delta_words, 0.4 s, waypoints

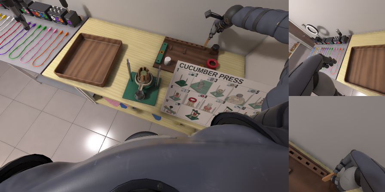R 408 525 636, 0 100 1, 32 -1 95, 0, tips 16 37 124, 16 54 125, 7 45 63, -10 43 56, -22 42 52. L -367 229 375, 0 100 0, 46 0 -89, 96, tips 15 12 123, 21 -106 124, 4 -106 125, -13 -107 122, -28 -104 102. Base. Head -12 66. Camera 659, 0 91 40, 100 0 0

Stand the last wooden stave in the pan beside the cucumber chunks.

R left 19 up 85 near 11 ccw 1t502510497i502491497m500499500r500500500l500500500 L near 1 B500500500
